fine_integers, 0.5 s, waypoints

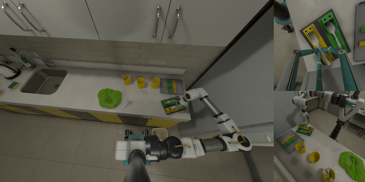R 380 -434 79, 1 0 -100, 70 -72 1, 4, tips 0 -7 199, 11 6 200, -5 2 199. Base. Camera 61 -13 1006, 48 0 -87, 0 -100 -1
38049,-43374,7881,29064,11781,198,382,0,-693,19896,1143,643,19962,-459,167,19934,0,0,0

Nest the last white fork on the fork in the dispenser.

38010,-43509,7133,29052,11974,5,0,0,-290,19773,293,226,19667,233,-123,19649,17,14,1
